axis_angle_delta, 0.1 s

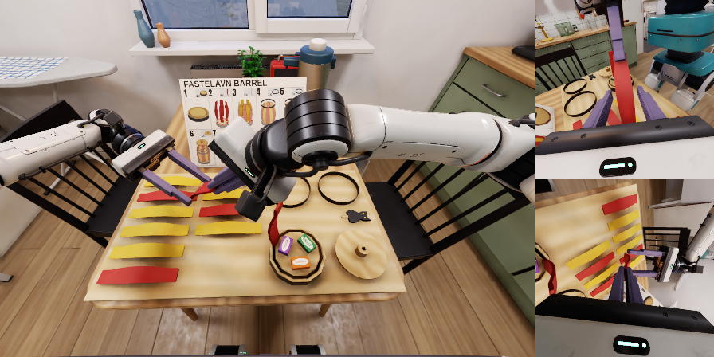R 406 102 230, 32 59 -74, 35 66 67, 5. L 440 166 175, -43 -82 -37, -88 47 0, 58. Base. Head 0 49. Camera 148 0 545, 66 0 -75, 0 -100 0

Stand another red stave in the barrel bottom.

right position: 0.0 0.0 0.0; rotation: 0.10 0.99 0.05 0.3; gripper: 0.0
left position: 0.0 0.0 0.1; rotation: -0.53 0.36 -0.77 0.1
base: 0.0 0.0 0.0
head: -0.1 0.0
